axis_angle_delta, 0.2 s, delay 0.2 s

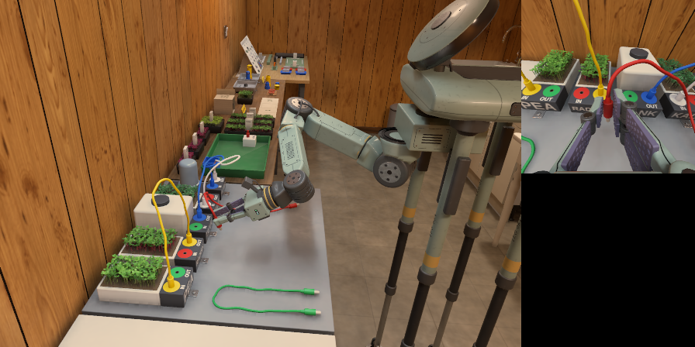R 745 216 123, 88 0 -48, 4 -100 6, 14. Base. Camera 560 1157 751, 7 -89 -45, -100 -9 2

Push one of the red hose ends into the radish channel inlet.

position: 5.3 6.7 -0.2; rotation: 0.24 -0.96 -0.12 13.7; gripper: 0.0
